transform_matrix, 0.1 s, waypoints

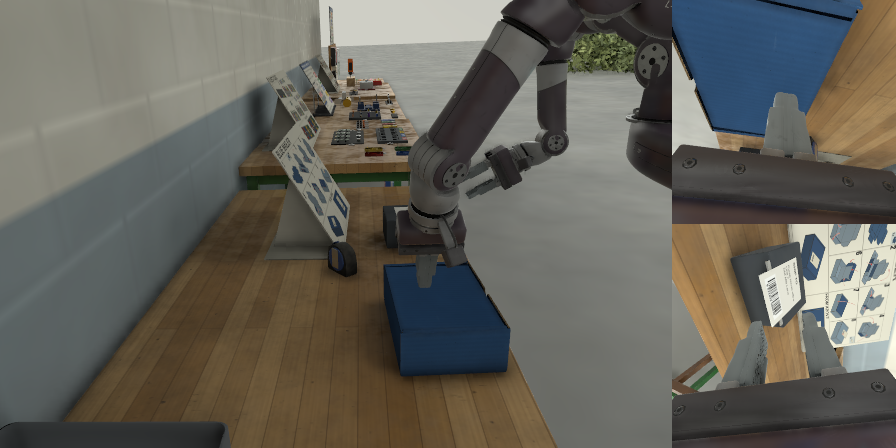R 366 -453 137, 89 2 -46, 46 2 89, 37. L 536 54 136, 2 -37 -93, 100 4 1, 0. Base. Camera 638 818 505, 4 -94 -34, -100 -3 -4
right matrix: -0.026 0.464 0.885 0.366 1.000 0.021 0.019 -0.453 -0.010 0.886 -0.464 0.137; gripper: 0.037
left matrix: -0.036 0.999 0.024 0.536 0.926 0.042 -0.375 0.054 -0.375 0.009 -0.927 0.136; gripper: 0.000
base: 0.000 0.000 0.000

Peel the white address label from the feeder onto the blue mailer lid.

right matrix: -0.026 0.415 0.909 0.371 1.000 0.017 0.021 -0.453 -0.007 0.909 -0.416 0.127
left matrix: -0.039 0.999 0.015 0.536 0.925 0.041 -0.378 0.054 -0.378 -0.001 -0.926 0.136
base: -0.001 0.000 0.000
